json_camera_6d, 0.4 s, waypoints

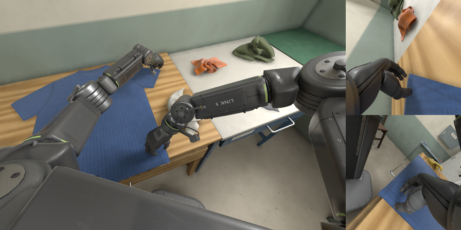R -47 129 491, 0 58 81, -89 37 -27, 28, tips 13 19 105, 18 59 106, 3 60 106, -10 60 102, -23 62 92. L -96 -270 773, -26 21 94, -75 58 -33, 28, tips 13 -19 104, 17 -59 105, 3 -59 105, -10 -60 102, -24 -62 92. Base. Head 14 54. Camera 639, 0 -58 -82
{"right": {"position": [-0.047, 0.129, 0.491], "rotation": [0.461, 0.723, -0.514, -0.887, 0.373, -0.271], "gripper": 0.028, "thumb": [0.013, 0.019, 0.105], "index": [0.018, 0.059, 0.106], "middle": [0.003, 0.060, 0.106], "ring": [-0.010, 0.060, 0.102], "little": [-0.023, 0.062, 0.092]}, "left": {"position": [-0.096, -0.270, 0.773], "rotation": [0.612, 0.791, -0.004, -0.747, 0.577, -0.330], "gripper": 0.028, "thumb": [0.013, -0.019, 0.104], "index": [0.017, -0.059, 0.105], "middle": [0.003, -0.059, 0.105], "ring": [-0.010, -0.060, 0.102], "little": [-0.024, -0.062, 0.092]}, "base": [0.000, 0.000, 0.000], "head": [0.251, 0.951]}

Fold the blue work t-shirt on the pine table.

{"right": {"position": [-0.048, 0.136, 0.501], "rotation": [0.461, 0.724, -0.514, -0.887, 0.373, -0.270], "gripper": 0.028, "thumb": [0.012, 0.019, 0.105], "index": [0.018, 0.060, 0.106], "middle": [0.003, 0.059, 0.105], "ring": [-0.010, 0.060, 0.102], "little": [-0.023, 0.063, 0.092]}, "left": {"position": [-0.098, -0.261, 0.781], "rotation": [0.612, 0.791, -0.004, -0.747, 0.577, -0.331], "gripper": 0.028, "thumb": [0.013, -0.019, 0.104], "index": [0.017, -0.059, 0.105], "middle": [0.003, -0.059, 0.105], "ring": [-0.011, -0.060, 0.102], "little": [-0.024, -0.062, 0.092]}, "base": [0.000, 0.000, 0.000], "head": [0.251, 0.951]}
